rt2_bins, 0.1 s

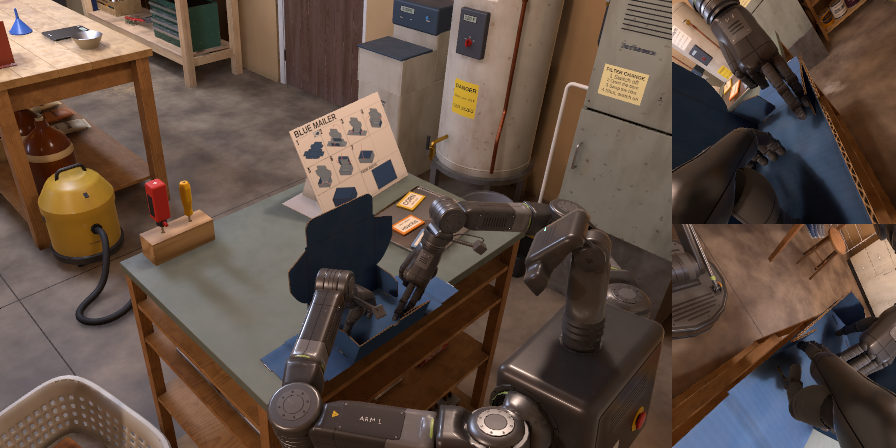R 493 -155 896, 28 -24 -93, -17 94 -30, 53, tips 27 83 87, 26 143 97, 8 159 94, -9 33 67, -20 34 63. L 528 31 876, 11 1 -99, -20 98 -1, 85, tips 14 4 124, 21 -96 125, 4 -96 125, -13 -96 122, -28 -97 106. Base. Camera -187 827 1874, 59 -59 -55, -70 -71 2

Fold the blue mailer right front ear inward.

0 128 128 128 128 128 128 119 128 128 128 128 128 127 128 127 128 128 128 128 128 128 128 128 128 128 128 128 128 37 128 128 128 128 128 128 128 128 128 128 128 128 128 128 128 128 128 128
